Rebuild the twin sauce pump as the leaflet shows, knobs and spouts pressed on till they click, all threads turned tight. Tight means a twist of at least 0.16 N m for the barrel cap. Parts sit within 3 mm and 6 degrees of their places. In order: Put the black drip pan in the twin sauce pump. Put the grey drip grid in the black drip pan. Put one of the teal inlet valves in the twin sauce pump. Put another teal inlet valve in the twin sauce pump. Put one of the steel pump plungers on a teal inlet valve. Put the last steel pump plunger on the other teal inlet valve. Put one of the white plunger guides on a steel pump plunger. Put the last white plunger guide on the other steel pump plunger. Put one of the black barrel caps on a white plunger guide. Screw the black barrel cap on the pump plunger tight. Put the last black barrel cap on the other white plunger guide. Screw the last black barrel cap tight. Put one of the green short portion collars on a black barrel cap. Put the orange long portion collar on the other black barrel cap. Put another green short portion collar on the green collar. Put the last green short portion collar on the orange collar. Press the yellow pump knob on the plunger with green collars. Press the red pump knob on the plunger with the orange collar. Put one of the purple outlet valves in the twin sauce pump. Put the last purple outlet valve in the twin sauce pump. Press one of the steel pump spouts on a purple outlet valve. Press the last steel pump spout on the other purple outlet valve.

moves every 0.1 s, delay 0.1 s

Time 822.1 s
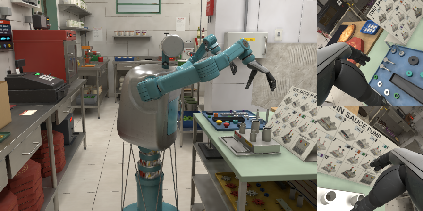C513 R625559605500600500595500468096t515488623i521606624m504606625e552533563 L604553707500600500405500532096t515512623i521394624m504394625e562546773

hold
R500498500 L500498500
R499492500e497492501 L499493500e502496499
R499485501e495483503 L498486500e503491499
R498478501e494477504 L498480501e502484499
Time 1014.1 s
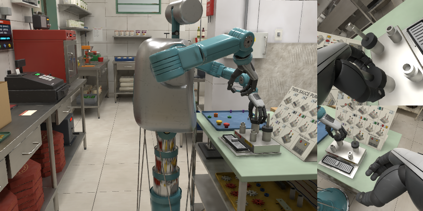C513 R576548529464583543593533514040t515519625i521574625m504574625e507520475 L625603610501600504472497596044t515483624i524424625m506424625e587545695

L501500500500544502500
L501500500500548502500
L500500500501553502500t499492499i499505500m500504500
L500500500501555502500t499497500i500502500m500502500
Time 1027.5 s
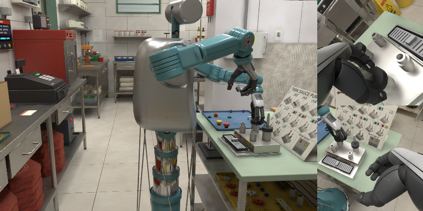C513 R576548529464583543593533514040t515519625i521574625m504574625e507519475 L626603610501600503494498600056t515489624i524418626m506418625e586553691

Lt499500500
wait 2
L500490500
L500477500t500497500i500502500m500503500
L500463500t500495500i500505500m500505500
L500454500t500495500
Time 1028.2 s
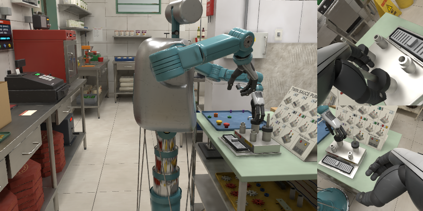C513 R576548529464583543593533514040t515519625i521574625m504574625e507519475 L626596610501600503494498600054t515488624i523419626m506420625e587549692

L500455502t500495500i500505500m500505500
L499464507500499500500t500496500i500505500m500504500
L499476522500495500500t500496500
L498487538500492501500t500498500i500502500e488492534
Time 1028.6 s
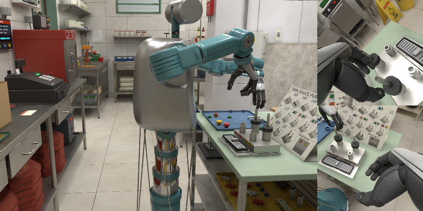C513 R576548529464583543593533514040t515519625i521574625m504574625e507519475 L625579612501600502493498600042t515482624i523425626m506425625e588543696

L497499548499490501500t500492499i500504499m500504499e480496542
L497506552499489500500t500499500i500501500m500501500
L497511553500489500500
L497514553500489501500
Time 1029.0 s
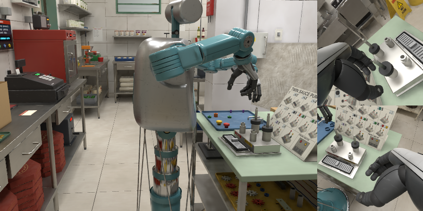C513 R576548529464583543593533514040t515519625i521574625m504574625e507519475 L624579633501600502478499597035t515478624i523428625m506428625e577542715

L497516553500489501500
L497516553500489500500
L497517552500489500500
L496518551500489500500
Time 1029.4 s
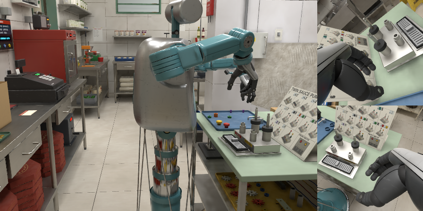C513 R576548529464583543593533514040t515519625i521574625m504574625e507519475 L623586655500600501462499592037t515480624i523427626m506427625e563542728

L497518551500489500500
L497519551500489500500
L497519551500489500500
L497520551500490500500
